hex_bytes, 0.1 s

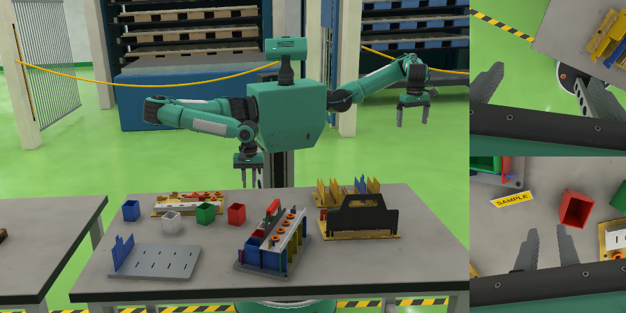R 23 643 1446, -1 100 0, -100 -1 8, 24. L 721 504 1694, 0 100 0, -97 0 -25, 110. Base. Camera 815, -2 34 94, 100 5 0

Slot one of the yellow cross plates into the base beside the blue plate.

75F6FF8107F07FB7F3C88800800800800800800000800800800
